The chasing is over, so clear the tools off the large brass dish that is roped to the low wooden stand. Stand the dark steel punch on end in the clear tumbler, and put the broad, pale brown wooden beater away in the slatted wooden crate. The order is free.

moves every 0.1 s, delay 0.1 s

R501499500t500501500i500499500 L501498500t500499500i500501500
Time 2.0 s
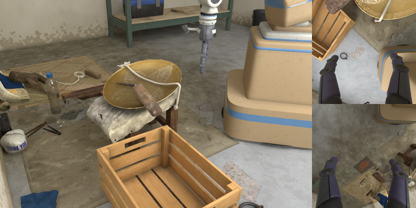C529 R573542685500600500477500403126t500426646i500574647e626462697 L544586489500600500523500597126t500575646i500426647e572479459

R501501501500498501500t500512500i500488500 L500499499501499500500t500488500i500512500
R502503502500494501500 L499500498503498501500
R505508504501489502500t500511499i500489499e505499502 L497502496506495502500t500489500i500511500
R508512506501484504500t500507499i500490499e511502506 L495503493509493503500t500493500i500511500
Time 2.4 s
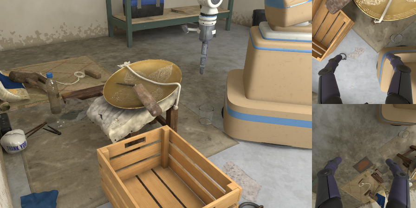C529 R574543685499600500483500401109t500437646i500563647e626462698 L544586489499600503521497598110t500564646i500437647e573480457

R512516508500479506500t500506500i500489500 L492504491512490504500t500494500i500511500
R515518510500477507500t500506500i500488500 L491505490513489505500t500495500i500511500
R518519510499476508500t500506500i500488500 L491506489514488505500t500494500i500511500
R521519509499476509500t500507500i500488500 L492506489515488505500t500493500i500511500
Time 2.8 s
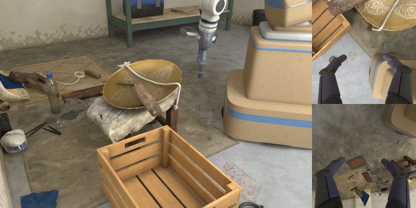C529 R578551689491600499513500401089t500444646i500550647e634465703 L540589485492598520507481598091t500556646i500449647e582487448

R521519506499478510500t500507500i500488500 L491505489514488505500t500493500i500511500
R522520504499478511500t500508500i500488500 L491506489514488506500t500492500i500511500
R520520500499479512500t500508500i500488500 L491506490514488506500t500492500i500505500
R517520497499479514500t500508500i500488500 L492507490514488505500t500492500i500505500e528547494
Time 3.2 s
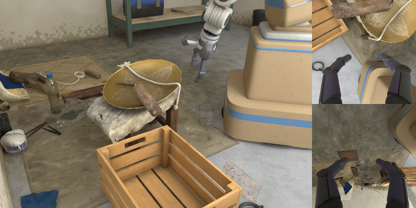C529 R586559691477597492544503410066t500453646i500537647e651480713 L535592481480591537493461592069t500547646i500461647e595503439

R511520491499480515500t500508500i500488500 L493506490514488504500t500492500e522535499
R507521486499480516500t500511500i500490500e524580496 L493507489514488505500t500501500e520528500
R502519482500481516500t500512500i500495500e523558489 L491506490515488505500t500494499i500514497e517525502
R498519479501482516500t500512500i500496500e523540487 L492507490515488505500t500496500i500500499
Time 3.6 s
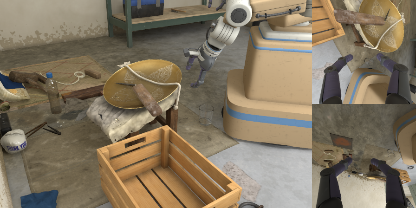C529 R590569685458588479568516429040t500467646i500523647e667518714 L531595477465578552480439577058t500541646i500466647e608523438

R490516474501483517500t500512500e519524489 L491506491514488505500t500490499i500510498
R485515469501483517500t500503499i500491498e513519491 L491507491514488505500t500498500i500493501
R479514463502483518500t500512496i500479492e502518493 L491507491514488505500i500495501
R474512457503483518500t500504499i500495498e490518496 L492507491514488505500
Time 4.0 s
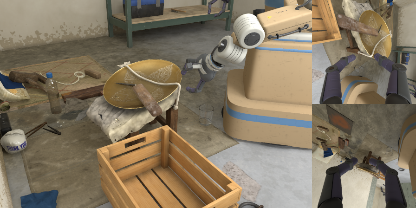C529 R584575674446579470577532446026t500476646i500518646e672526711 L527597473452565559473425561048t500534646i500470646e611530439

R469510454503484516500t500511498i500490497e478523498 L492507491514488505500
R465508451504484515500t500497502i500513504e466534493 L491507491514488505500t500501500
R462507449505483514500 L491507491514488505500
R462505448506483513500 L491506491514488505500
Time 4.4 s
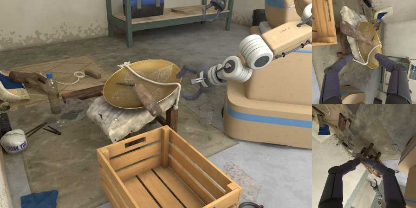C529 R571579654438568460578553467013t500482645i500513644e664536709 L523600470438549562470413539054t500536646i500465647e614539443

R462504447506484511500 L491507491515487505500
R462503447507484509500i500502501 L491506491515488505500
R463502447508485508500 L492506492513489505500
R465502446508485507500 L492505493512489504500
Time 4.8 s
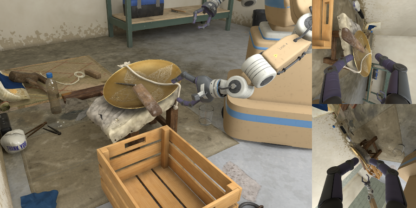C529 R555581632439562452575566490026t500479646i500521646e643553697 L518604466425531558472405514055t500536646i500465647e614548449

R467503447509485506500 L494504495510491503500
R468503447509485506500 L496502497507494503500
R469503446509486506500 L499500498
R471503446509488505500 L500498499501499501500
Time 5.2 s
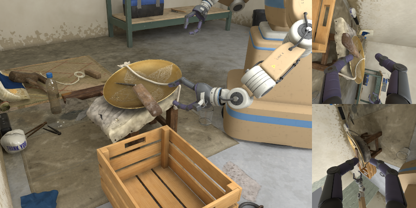C529 R539584606445564446567572518026t500478646i500521647e616558678 L516606463417520553476403499055t500536646i500465647e611553454

R472504444510488505500
R474504445510489506500
R476503449509491506500e470489456
R477502452509492506500e474487457
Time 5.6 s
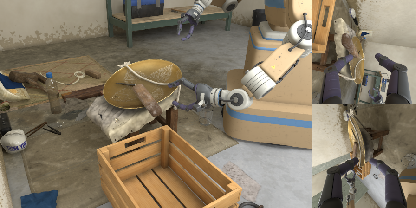C529 R529586585448567446558573536026t500478646i500521647e604555664 L516606463417520552476403499055t500536646i500465647e611553454

R481501462507495506500
R485500473505497505500
R491499485503499503500
hold
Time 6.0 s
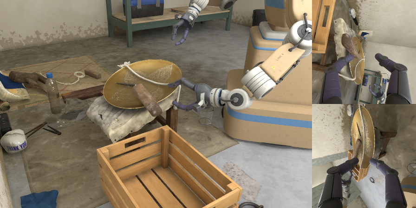C529 R522587571448568449549573547026t500478646i500521647e595550650 L516606463417520552476403499055t500536646i500465647e612553454

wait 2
L501498501
hold
L501497501
R501497501 L501496501
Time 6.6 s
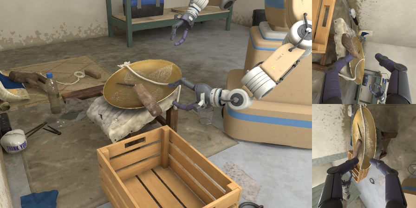C529 R521587570447568450549573548026t500478646i500521647e595549648 L516606463417520552476403499055t500536646i500465647e612553454

L501496501
hold
L501497501
hold
R501499500 L501498501
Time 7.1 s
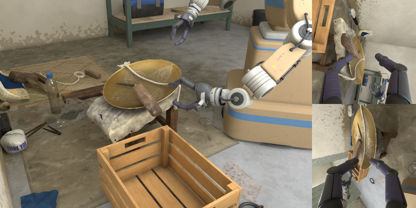C529 R522586570447568450549573547026t500478646i500521647e595549648 L516605463417520552476403499055t500536646i500465647e612553454

R501504500e495499504 L501503501e501503498
R502513500e490502509 L502512500500500499500e504507495
R502521501499500499500e488509510 L502520500e503512493
R501526501e488513509 L501524500e499516495
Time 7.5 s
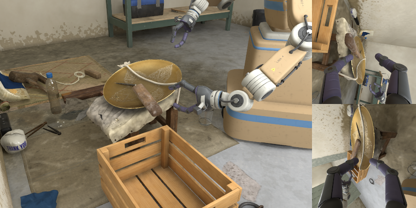C529 R522591570447568450549573547026t500478646i500521647e593550650 L516609463418521553475403499055t500536646i500465647e613555453

R501526500e489515508 L501526501e496519497
R500522500e489514506 L500522500e496518498
R500517501e489513506 L500516501e498516496
R500508501500500501500e489509505 L499508501500499501500e499511494
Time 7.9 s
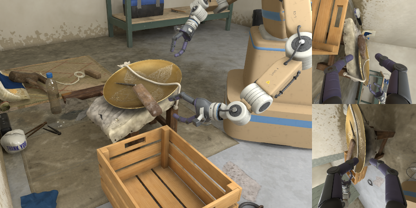C529 R522602570448568449550573547026t500478646i500521647e588556654 L516620463418521553475403499055t500536646i500465647e612561451

R500499501e492501503 L500500501e499504496
L500496500
L501497500500500501500
hold
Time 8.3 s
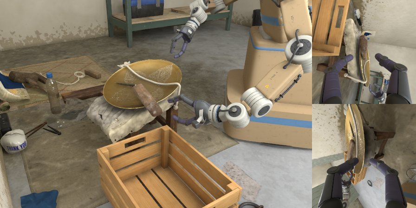C529 R522602570447568449549573547026t500478646i500521647e585558656 L516621463417520552476403498055t500536646i500465647e613564449

hold
R497504497 L496500503
R494508494501499501500i500499500 L491501507499500501500
R490513491t500503499i500494498 L483503512498500503500
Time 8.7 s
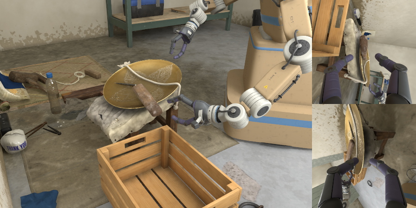C529 R521604569447568449549573547026t500478646i500521647e585558655 L515622464417520552476403498055t500536646i500465647e612564449

R488515489t500502501i500497500 L477505516498500503500i500501500
R489515489500499500500t500502500i500495499 L477505516499500502500t500496499i500506499
R491512490t500501501i500501501 L480503514499500502500t500498500i500502500
R492509492 L483501512t500496500i500505500
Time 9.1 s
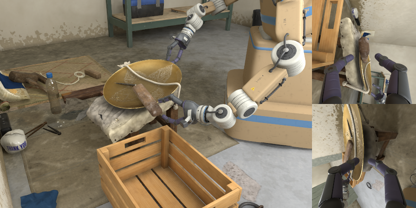C529 R516610565448568449548573549020t500481646i500517646e584558648 L506624470416518552480402500051t500534646i500467646e605568454

R494508494t500505500i500496500 L483501512t500500501i500499501
R497504497t500505500i500495500 L486501510
Rt500505500 L489500508t500501500i500498500
Rt500505500i500495500 L495499505
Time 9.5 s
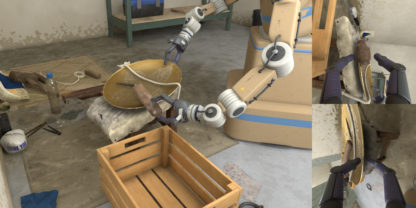C529 R513614563448568449548573548012t500485646i500514646e584557643 L499626474416517552481402501049t500534646i500468647e599571458

Rt500505500i500495500
Rt500505500i500495500
Rt500500499i500495500 L501498500t500495500i500505500
Rt500499499i500495500
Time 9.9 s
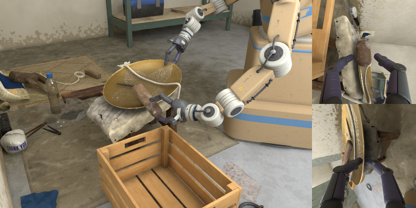C529 R513613563448568449548573548004t500489647i500509647e584557643 L498626475416517552480402501050t500534646i500467647e597571459

Rt500502499i500499500 Lt500495500i500505500
Rt500507498i500496497 Lt500495500i500505500
Rt500510497i500492496 Lt500495500i500505500
Rt500511496i500490495 Lt500495500i500505500
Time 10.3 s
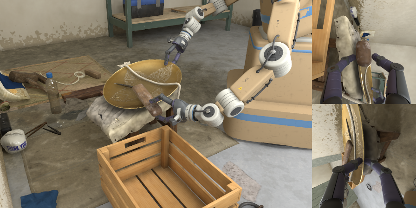C529 R513613563448568449548573548000t500489646i500506645e584557643 L498626475416517552480402501037t500527646i500473647e597571459

Lt500495500i500505500
Lt500495500i500505500
Lt500495500i500505500
Lt500495500i500505500
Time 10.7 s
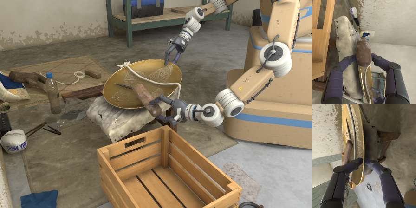C529 R513613562448568449548573548000t500490646i500505645e584557643 L498626475416517552480402501026t500521646i500479647e597571459

Lt500501500i500505500
Lt500497499i500504499
Lt500493497i500509496
Lt500489496i500512495
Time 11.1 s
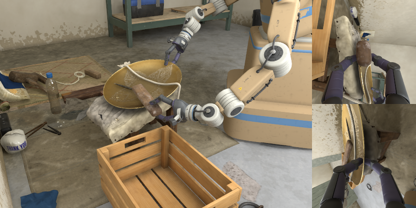C529 R513613562448568449548573548000t500490646i500505645e584557643 L498626475416517552480402501023t500521646i500481647e597571459

hold
L501498500i500512496
hold
hold
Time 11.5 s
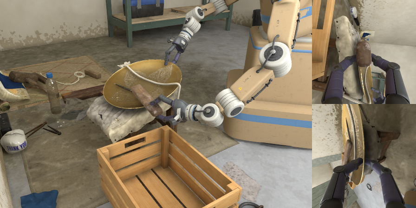C529 R513613563448568449548573548000t500490646i500505645e584557643 L498626475416517552480402501022t500519646i500481646e597571459

hold
hold
hold
hold
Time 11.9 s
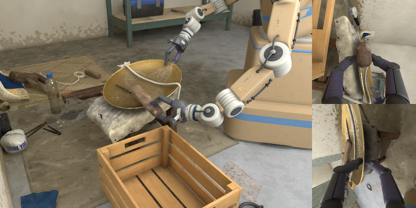C529 R513613562448568449548573548000t500490646i500505645e584557643 L498626475416517552480402501021t500519646i500482646e597571459

Lt500483493i500523490
Lt500474487i500536480
Lt500470484i500541475
L501497501t500470484
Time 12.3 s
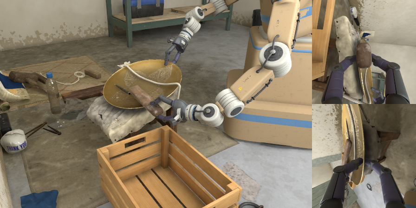C529 R513613562448568449548573548000t500490646i500505645e584557643 L498626475416517552480402501020t500519645i500482646e597571459

L501492501498500500500
L501486502496500501500
L500477503494500502500t500471485
L500473503492500503500
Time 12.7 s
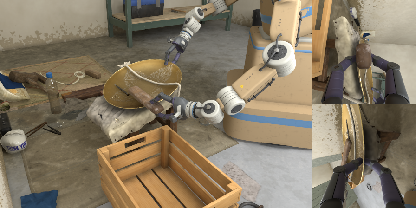C529 R513613563448568449548573548000t500490646i500505645e584557643 L498623475416519551481402505019t500518645i500482646e599570456

L499469504491501503500
L499467504492501502500
L499461505492501501500
L500457506491501501500
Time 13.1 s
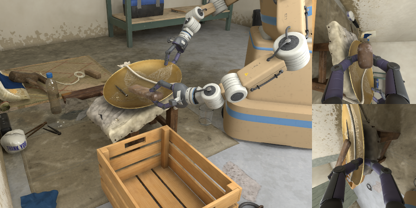C529 R513613563448568449548573548000t500490646i500505645e584557643 L497611477416524549483403518019t500518645i500482645e603561448

L499454507491501501500
L499455507492501500500
L500465506494501500500e494467490
L501478505496501501500e497480495
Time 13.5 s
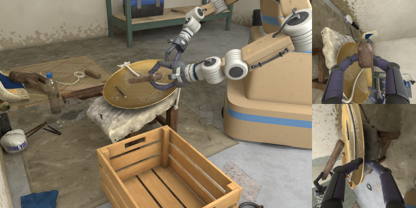C529 R513613563448568449548573548000t500490646i500505645e584557643 L496594480417531546482407531019t500518645i500483645e603543440

L501488502e498494499
hold
hold
hold
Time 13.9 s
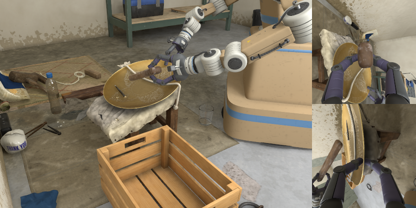C529 R513613563448568449548573548000t500490646i500505645e584557643 L496591480417532546483408534019t500518645i500483645e602537439

hold
hold
hold
L503496499
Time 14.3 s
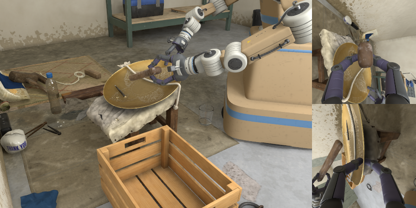C529 R513613563448568449548573548000t500490646i500505645e584557643 L496591480417532546483407534019t500518645i500483645e602537439

hold
L503496500501500500500
Rt500510496i500492497 L502496500
hold
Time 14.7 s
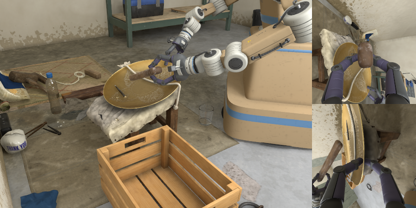C529 R513613563448568449548573548000t500490646i500505645e584557643 L497591480417532546483407534019t500518645i500483645e602536438

L502497498501498501500
L503497496501496501500
L505497493502493501500
L506496489503489501500
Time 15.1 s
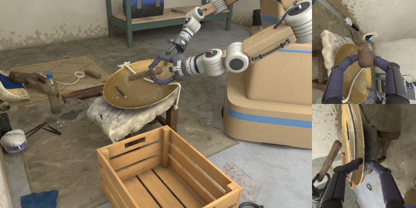C529 R513613563448568449548573548000t500490646i500505646e584557643 L497591478415531541481407532019t500518645i500483645e603536438

L508496484503484501500
L509496482503482501500
L509496481504481501500
L508496481504481501500
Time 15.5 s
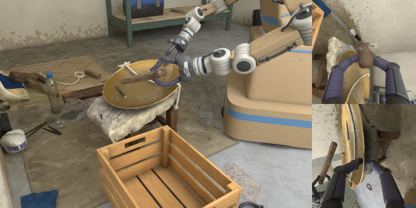C529 R513613563448568449548573548000t500490646i500505646e584557643 L499591472408530524476406525019t500518645i500483645e608538438

L508496480503480501500
L508496480502481500500
L508495478502481498500
L508495478501481497500
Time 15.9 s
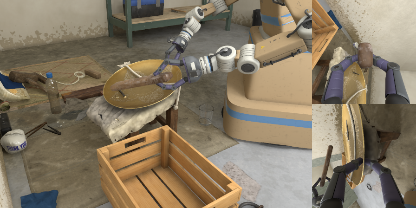C529 R513613563448568449548573548000t500490646i500505646e584557643 L502590462405530498470406513019t500518645i500483645e614543439

L508496478501481497500
L507496479502482496500
L507496478503482495500
L507496479503483495500e495505502
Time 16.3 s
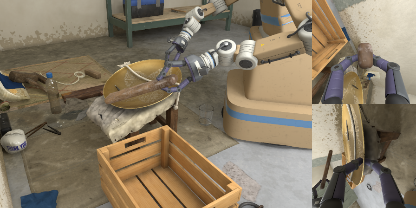C529 R513613563448568449548573548000t500490646i500505646e584557643 L505590453411537474461408502019t500518645i500483645e615546440

L506496479504483495500e495506502
L506496479505483495500e495509504
L506494479506483495500e497518508
L506494478507483494500e496535517
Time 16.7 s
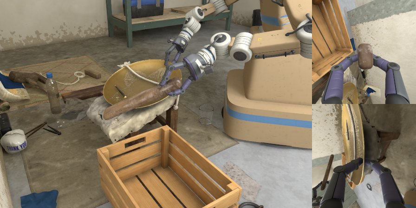C529 R513613563448568449548573548000t500490646i500505646e584558643 L508590443423546455455412486019t500518645i500483645e614548441

L507494478507484494500e489553531
L507494479508485493500e475562546
L506495480509486493500e459557556
L505495482511487493500
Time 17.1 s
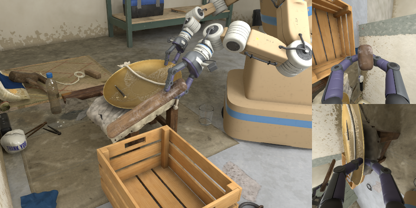C529 R513613563448568449548573548000t500490646i500505646e584557643 L511589432442560445452420463019t500518645i500483645e605574459

L505496484511488493500
L504496486510488493500
L505495486509489493500
L505495486509490494500
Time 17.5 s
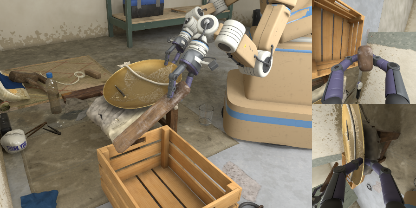C529 R513613563448568449548573548000t500490646i500505646e584557643 L513589426457573447452431445019t500518645i500483645e587579474

L504495488507492495500
L503495492504494497500
L502496496502497499500
L501496499
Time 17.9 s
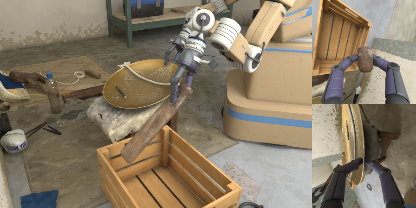C529 R513613563448568449548573548000t500490646i500505646e584557643 L515589422467580450454441434019t500518645i500483645e578574476

hold
L502496501499500501500
hold
hold
